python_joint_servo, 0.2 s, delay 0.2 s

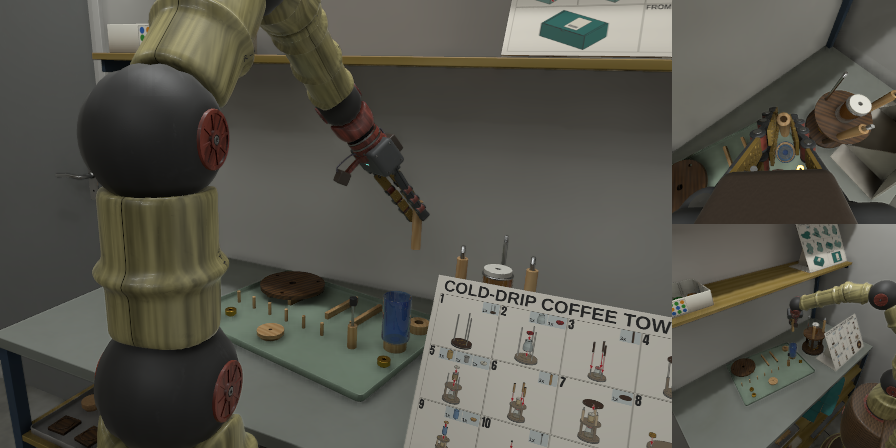R joints 5 1 35 82 -46 44 77, 687 -197 1127, 36 -53 -77, -81 -59 3, 18. Torso joints 186. Base. Camera -361 -225 1397, 94 17 -28, 19 -98 2
arm.servo_j([0.092, 0.018, 0.606, 1.433, -0.797, 0.765, 1.344])
arm.gripper.move(0.018)
torso.move(0.186)
base.move(0.000, 0.000, 0.000)

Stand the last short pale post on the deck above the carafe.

arm.servo_j([0.261, 0.017, 0.535, 1.416, -0.693, 0.751, 1.100])
arm.gripper.move(0.010)
